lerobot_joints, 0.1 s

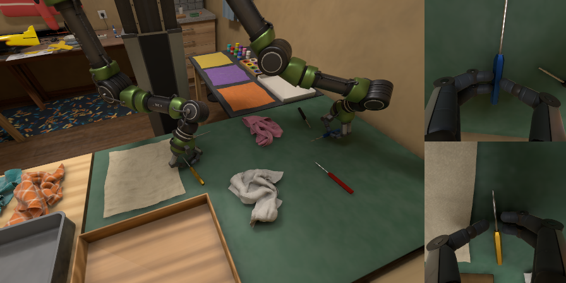R joints -50 3 91 -34 -111 -67, 361 35 7, -1 4 -100, -34 94 4, 18, tips 0 -18 130, 12 17 130, -12 17 131. L joints 49 34 50 -27 -114 -44, 391 650 34, 0 0 -100, -99 -17 0, 8, tips 0 15 130, 12 -11 130, -12 -11 130. Torso joints 658. Base. Camera 857 31 600, -70 15 -70, 25 97 -4
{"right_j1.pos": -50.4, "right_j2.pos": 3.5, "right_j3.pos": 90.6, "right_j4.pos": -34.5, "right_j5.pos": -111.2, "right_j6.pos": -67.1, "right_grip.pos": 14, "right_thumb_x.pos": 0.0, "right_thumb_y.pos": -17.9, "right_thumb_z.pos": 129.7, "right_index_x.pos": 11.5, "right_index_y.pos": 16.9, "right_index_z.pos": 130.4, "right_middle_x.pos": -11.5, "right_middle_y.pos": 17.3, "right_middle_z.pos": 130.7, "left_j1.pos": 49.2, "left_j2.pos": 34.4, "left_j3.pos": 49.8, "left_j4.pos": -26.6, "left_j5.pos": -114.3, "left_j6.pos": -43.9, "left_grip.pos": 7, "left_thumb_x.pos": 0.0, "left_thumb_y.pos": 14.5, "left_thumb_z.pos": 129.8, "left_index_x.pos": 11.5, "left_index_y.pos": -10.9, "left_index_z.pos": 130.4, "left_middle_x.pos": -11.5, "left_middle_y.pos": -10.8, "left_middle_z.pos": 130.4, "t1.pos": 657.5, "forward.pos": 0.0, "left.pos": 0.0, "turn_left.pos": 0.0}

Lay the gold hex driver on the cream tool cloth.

{"right_j1.pos": -50.4, "right_j2.pos": 3.5, "right_j3.pos": 89.5, "right_j4.pos": -34.2, "right_j5.pos": -110.2, "right_j6.pos": -66.5, "right_grip.pos": 14, "right_thumb_x.pos": 0.0, "right_thumb_y.pos": -17.8, "right_thumb_z.pos": 129.7, "right_index_x.pos": 11.5, "right_index_y.pos": 17.6, "right_index_z.pos": 130.5, "right_middle_x.pos": -11.5, "right_middle_y.pos": 17.7, "right_middle_z.pos": 130.2, "left_j1.pos": 49.2, "left_j2.pos": 34.4, "left_j3.pos": 49.8, "left_j4.pos": -26.6, "left_j5.pos": -114.4, "left_j6.pos": -43.9, "left_grip.pos": 0, "left_thumb_x.pos": 0.0, "left_thumb_y.pos": 11.7, "left_thumb_z.pos": 128.9, "left_index_x.pos": 11.5, "left_index_y.pos": -7.8, "left_index_z.pos": 128.4, "left_middle_x.pos": -11.5, "left_middle_y.pos": -7.7, "left_middle_z.pos": 128.5, "t1.pos": 657.5, "forward.pos": 0.0, "left.pos": 0.0, "turn_left.pos": 0.0}
